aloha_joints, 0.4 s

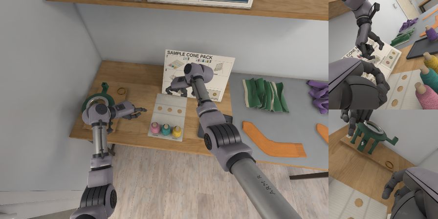R joints 52 -1 40 32 -75 -64, 679 -164 187, 0 0 -100, 48 88 0, 28, tips 15 17 108, 24 76 109, 5 43 75, -11 40 66, -27 37 60. L joints 28 -4 76 47 -81 -65, 592 82 178, 12 -28 -95, -35 88 -31, 0, tips 33 -78 95, 26 -110 121, 5 -40 64, -11 -38 59, -27 -36 55. Torso joints 678. Base. Camera 224 -11 892, 47 -8 -88, -18 -98 0
[0.488, -0.063, 1.333, 0.813, -1.406, -1.135, 0.00, 0.033, -0.078, 0.095, 0.026, -0.110, 0.121, 0.005, -0.040, 0.064, -0.011, -0.038, 0.059, -0.027, -0.036, 0.055, 0.912, -0.021, 0.699, 0.561, -1.306, -1.119, 0.29, 0.015, 0.017, 0.108, 0.024, 0.076, 0.109, 0.005, 0.043, 0.075, -0.011, 0.040, 0.066, -0.027, 0.037, 0.060, 0.678, 0.000, 0.000, 0.000]

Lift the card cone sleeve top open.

[0.486, -0.064, 1.341, 0.812, -1.410, -1.131, 0.00, 0.033, -0.078, 0.095, 0.026, -0.110, 0.121, 0.005, -0.040, 0.063, -0.011, -0.038, 0.059, -0.027, -0.036, 0.055, 0.909, -0.021, 0.712, 0.559, -1.315, -1.113, 0.29, 0.015, 0.017, 0.108, 0.024, 0.076, 0.110, 0.005, 0.044, 0.074, -0.011, 0.040, 0.066, -0.027, 0.037, 0.060, 0.671, 0.000, 0.000, -0.001]
